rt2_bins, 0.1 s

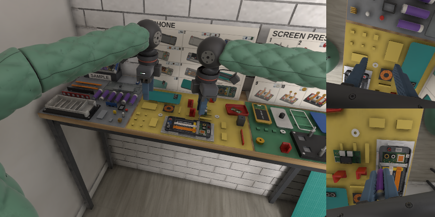R 740 349 74, 0 0 -100, -95 -31 0, 13. L 757 549 98, 0 0 -100, 100 3 0, 51. Camera 190 362 488, 77 17 -62, 24 -97 3

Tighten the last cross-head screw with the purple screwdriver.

0 128 128 128 128 128 168 255 128 128 128 128 128 128 136
